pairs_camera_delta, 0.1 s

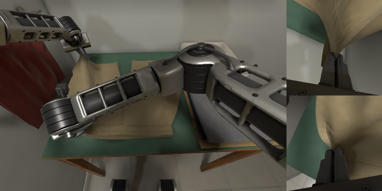R -224 95 440, -32 26 91, 78 -47 41, 3. L -320 -226 649, -28 4 96, -89 36 -27, 2. Base. Head 0 53. Camera 1275, 0 -61 -79

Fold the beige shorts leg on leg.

R: position x=+2 y=-2 z=-7 rotation rx=-0.3 ry=+0.1 rz=+0.4 grip=-2 | L: position x=+5 y=-4 z=-8 rotation rx=+0.0 ry=+0.5 rz=+0.6 grip=-2 | base forward=+0 left=+0 turn_left=+0.0 | head pan=+0.1 tilt=-0.1
